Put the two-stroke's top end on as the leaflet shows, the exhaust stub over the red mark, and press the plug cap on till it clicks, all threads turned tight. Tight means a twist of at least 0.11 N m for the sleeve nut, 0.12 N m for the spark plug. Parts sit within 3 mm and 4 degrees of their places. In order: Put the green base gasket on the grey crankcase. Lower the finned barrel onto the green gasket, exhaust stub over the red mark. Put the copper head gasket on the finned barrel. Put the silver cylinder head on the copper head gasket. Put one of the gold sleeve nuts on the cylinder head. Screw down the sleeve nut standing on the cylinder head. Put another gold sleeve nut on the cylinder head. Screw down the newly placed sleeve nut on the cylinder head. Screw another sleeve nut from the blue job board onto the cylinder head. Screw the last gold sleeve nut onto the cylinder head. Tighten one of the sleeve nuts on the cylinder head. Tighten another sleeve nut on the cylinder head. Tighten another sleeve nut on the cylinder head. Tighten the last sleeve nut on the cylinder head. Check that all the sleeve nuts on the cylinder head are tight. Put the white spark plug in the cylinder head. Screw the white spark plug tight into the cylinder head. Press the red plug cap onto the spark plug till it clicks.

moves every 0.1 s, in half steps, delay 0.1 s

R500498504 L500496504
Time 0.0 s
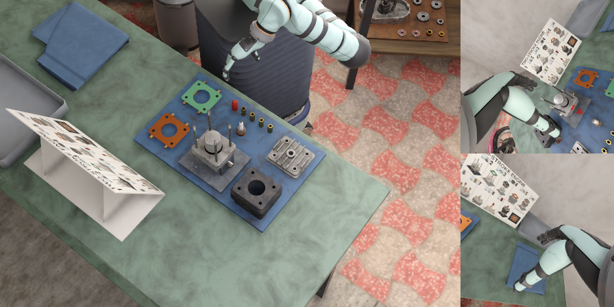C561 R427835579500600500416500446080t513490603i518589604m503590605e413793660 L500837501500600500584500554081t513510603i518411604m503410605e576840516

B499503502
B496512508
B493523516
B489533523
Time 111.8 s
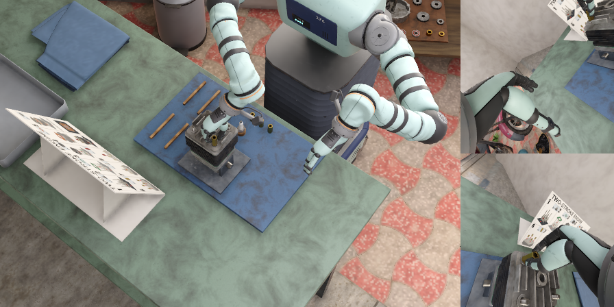C561 R482872467499600499407499463007t514526605i513554605m505538558e488830551 L551862445500600500575500566081t513507604i517414605m503414605e625863471

Rt489504500i511497500
Rt490505500i509495500
Rt497507499i503494499
Rt503509499i497492498
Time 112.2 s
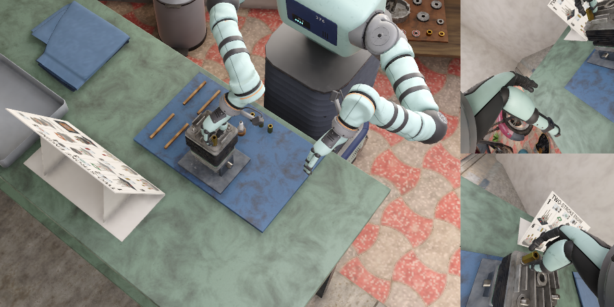C561 R482872467499600499407499463003t502529604i524551605m505538558e488830551 L550862445500600500575500566081t513507604i517414605m503414605e625863471

Rt508510499i495490498
Rt509506500i496493499
Rt508505499
Ri497495498
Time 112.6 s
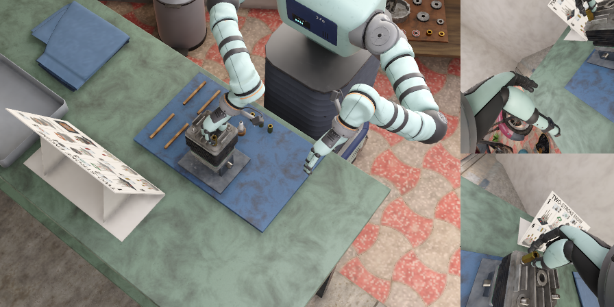C561 R482872468499600499407499463000t505533604i521547605m505538558e488830551 L551862445500600500575500566081t513507604i517414605m503414605e625863471

Rt507506498i496494497
Rt508507498i496494497
Rt508508497i496493497
Rt509508497i497493497
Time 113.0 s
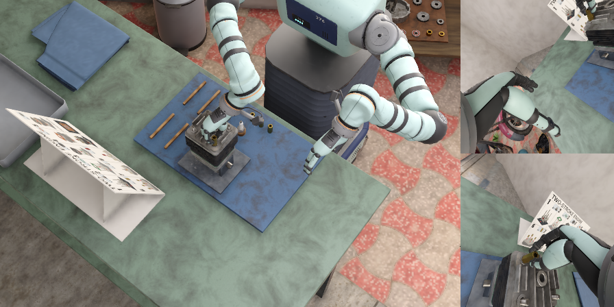C561 R482872467499600499407499463000t507531605i518549605m505538558e488830551 L550862445500600500575500566081t513507604i517414605m503414605e625863471

Rt508509497i497492497
hold
Rt503500500i498500500
Rt502497500i500503500
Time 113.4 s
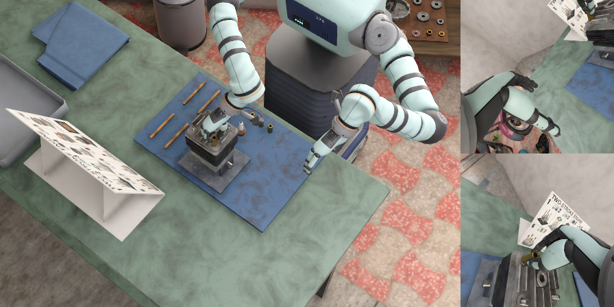C561 R482872467499600499407499463002t512529605i513551605m505538558e488830551 L550862445500600500575500566081t513507604i517414605m503414605e625863471

Rt501496499i499504499
Rt499497499i502503499
Rt494499500i506501500
Rt490502500i510498500
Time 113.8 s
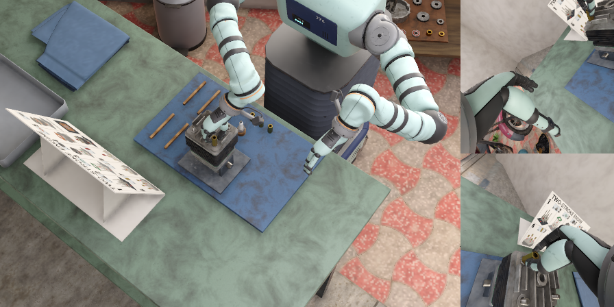C561 R482872467499600499407499463008t513526604i513554605m505538558e488830551 L551862445500600500575500566081t513507604i517414605m503414605e625863471

Rt489505500i510495500
Rt494506500i505494500
Rt500508499i499493499
Rt506510499i495491498
